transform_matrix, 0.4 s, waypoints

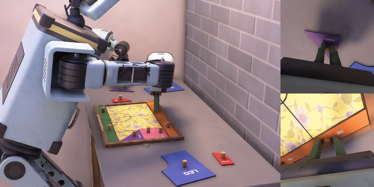R 481 99 31, -1 0 -100, 41 91 -1, 34. L 421 465 22, -1 0 -100, 97 25 -1, 14. Base. Camera -120 -1531 696, 29 90 -33, 95 -31 0
right matrix: -0.913 0.408 -0.012 0.481 0.409 0.913 -0.004 0.099 0.009 -0.009 -1.000 0.031; gripper: 0.034
left matrix: -0.255 0.967 -0.012 0.421 0.967 0.255 0.002 0.465 0.005 -0.011 -1.000 0.022; gripper: 0.014
base: 0.000 0.000 0.000

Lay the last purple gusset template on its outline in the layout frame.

right matrix: -0.913 0.409 -0.012 0.481 0.409 0.913 -0.005 0.095 0.009 -0.010 -1.000 0.053
left matrix: -0.255 0.967 -0.011 0.421 0.967 0.255 0.002 0.463 0.004 -0.010 -1.000 0.044; gripper: 0.000
